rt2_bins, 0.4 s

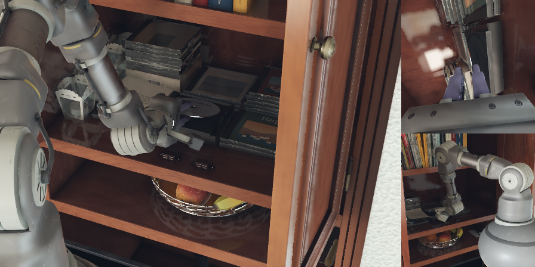R 664 51 71, 94 -1 -34, -34 1 -94, 20. Camera -406 -443 858, 75 32 -58, 39 -92 0

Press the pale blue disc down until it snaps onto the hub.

0 130 128 124 128 167 128 201
